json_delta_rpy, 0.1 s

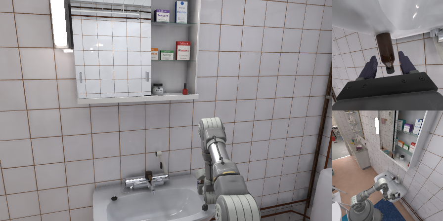R 294 -496 68, 44 -84 -30, 89 46 0, 60. Camera -65 647 784, 46 -86 -24, -88 -47 2

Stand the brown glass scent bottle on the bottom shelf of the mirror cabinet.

{"arm": {"position": {"x": 0.5, "y": -0.9, "z": -0.7}, "rotation": {"roll": 0.1, "pitch": 0.4, "yaw": 0.0}}}
